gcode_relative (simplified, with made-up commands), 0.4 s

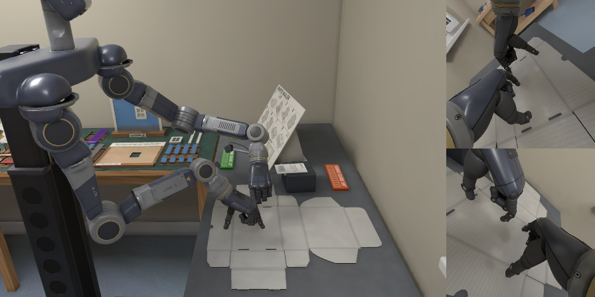R 505 -10 45, 2 0 -100, 100 2 2, 70, tips 15 -12 123, 15 101 125, 6 44 75, -10 40 66, -22 39 60. L 536 102 54, 0 -2 -100, -2 100 -2, 46, tips 14 -5 123, 15 -89 123, 6 -44 74, -10 -40 66, -21 -39 60. Base. Camera 552 -1014 749, -9 91 -40, 100 8 -5

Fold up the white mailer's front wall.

T1 G91 G1 X0.8 Y0.6 Z-0.6 A0.0 B-0.2 C0.0 S69.9
T2 G91 G1 X0.7 Y0.0 Z-0.5 A0.0 B0.0 C0.0 S46.0
M100 (base) -0.5 -0.2 0.0
